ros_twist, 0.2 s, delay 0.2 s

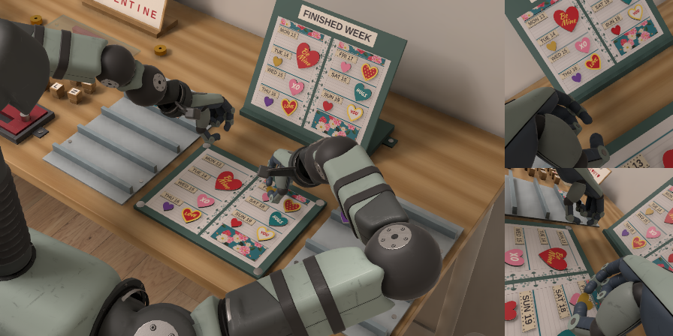R 505 -128 31, -20 31 -93, 84 54 0, 7, tips 15 24 91, 16 51 92, 6 37 58, -8 35 51. L 591 13 30, 1 -38 -93, -99 11 -6, 8, tips 14 -25 90, 15 -54 92, 5 -37 62, -8 -34 55. Base. Camera -338 -545 1011, 63 34 -70, 47 -88 0

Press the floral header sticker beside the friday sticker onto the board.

right_twist: {linear: {x: -0.017, y: 0.213, z: -0.004}, angular: {x: -0.01, y: 0.01, z: 0.04}}
right_gripper: {position: 0.004}
right_thumb: {thumb_x: 0.000, thumb_y: 0.000, thumb_z: 0.000}
right_index: {index_x: 0.000, index_y: 0.000, index_z: 0.000}
right_middle: {middle_x: 0.000, middle_y: 0.000, middle_z: 0.000}
right_ring: {ring_x: 0.000, ring_y: 0.000, ring_z: 0.000}
left_twist: {linear: {x: 0.045, y: 0.219, z: -0.001}, angular: {x: -0.01, y: 0.08, z: 0.00}}
left_gripper: {position: 0.008}
left_thumb: {thumb_x: 0.000, thumb_y: 0.000, thumb_z: 0.000}
left_index: {index_x: 0.000, index_y: 0.000, index_z: 0.000}
left_middle: {middle_x: 0.000, middle_y: 0.000, middle_z: 0.000}
left_ring: {ring_x: 0.000, ring_y: 0.000, ring_z: 0.000}
cmd_vel: {linear: {x: 0.000, y: 0.000}, angular: {z: 0.00}}
